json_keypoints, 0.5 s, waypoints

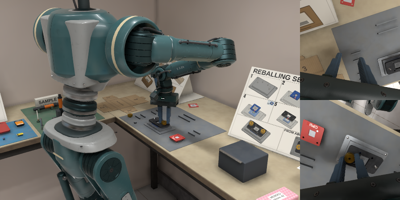R 352 -57 46, -1 0 -100, -42 91 0, 23. L 502 115 115, 13 -13 -98, -69 -73 1, 40. Base. Camera -632 -934 638, 67 65 -35, 69 -72 -2
{"right": {"points": [353.7, -56.4, 165.7, 361.3, -76.0, 45.6, 343.3, -37.2, 45.8]}, "left": {"points": [485.8, 130.7, 232.9, 480.9, 92.9, 115.2, 522.3, 136.8, 114.9]}, "base": [0.0, 0.0, 0.000]}

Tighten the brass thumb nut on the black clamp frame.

{"right": {"points": [353.1, -56.6, 165.1, 340.0, -72.1, 45.3, 363.2, -42.2, 44.9]}, "left": {"points": [485.8, 130.7, 233.1, 480.9, 93.0, 115.4, 522.2, 136.8, 115.0]}}
